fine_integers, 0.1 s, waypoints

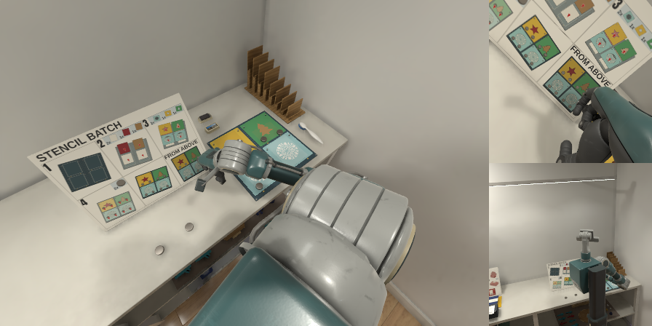R 398 -237 83, 0 -1 -100, 100 -3 0, 27, tips 16 18 107, 16 76 108, 6 44 74, -10 40 66, -21 39 60. Base. Head -49 57. Camera 97 -58 673, 36 -41 -84, -76 -66 0
39825,-23729,8300,22430,21809,-103,2654,1625,1801,10671,1644,7557,10757,606,4355,7391,-1020,3988,6590,-2109,3925,5964,0,0,0,-8565,9934

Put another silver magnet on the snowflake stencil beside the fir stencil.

41166,-21740,8681,20730,23484,-24,2718,1630,1740,10679,1644,7629,10740,608,4351,7267,-1028,3978,6592,-2065,3930,5961,-11,-50,0,-8650,9932
